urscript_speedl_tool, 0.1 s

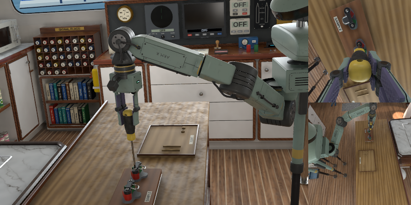R -107 440 1186, 0 100 -1, -88 1 47, 31. Base. Camera 685, -2 31 95, 100 7 0

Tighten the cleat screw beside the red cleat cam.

speedl(in_tool([-0.006, 0.001, 0.000, -0.01, 0.01, 2.07]), a=5)
rq_move(255)
set_base([0.000, 0.000, 0.00])
